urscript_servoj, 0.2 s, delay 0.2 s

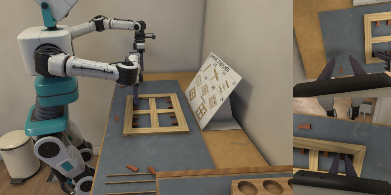R joints 79 22 -90 96 -100 87 -90, 440 -55 31, 0 0 -100, 28 96 0, 20. L joints 100 29 -98 78 100 -89 35, 540 160 153, 0 0 -100, -23 -97 0, 58. Torso joints 362. Base. Camera 178 -1150 613, 26 86 -45, 95 -30 -3
servoj([1.3760, 0.3831, -1.5693, 1.6682, -1.7538, 1.5158, -1.5682]) # right
rq_move(216) # right
servoj([1.7519, 0.5030, -1.7116, 1.3678, 1.7373, -1.5497, 0.6170]) # left
rq_move(139) # left
set_torso([0.362])
set_base([0.000, 0.000, 0.0000])

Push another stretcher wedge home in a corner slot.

servoj([1.3757, 0.3835, -1.5692, 1.6699, -1.7528, 1.5165, -1.5675]) # right
rq_move(186) # right
set_base([0.000, 0.000, -0.0001])
